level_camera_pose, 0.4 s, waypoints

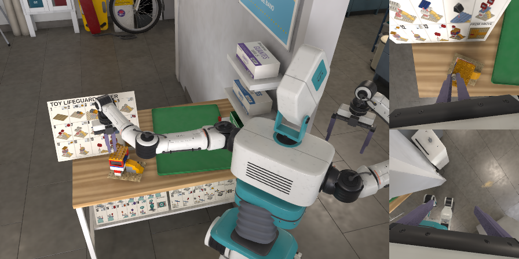R 635 943 1069, 0 100 0, 84 0 -54, 128. L -362 1101 1190, 0 100 0, 93 0 37, 14. Base. Camera 1246, 1 64 77, 100 -2 0
R659736517500600500584500446128 L410775547500600500593500537014 B500500500

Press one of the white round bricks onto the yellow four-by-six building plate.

L410777548500600500593500536000
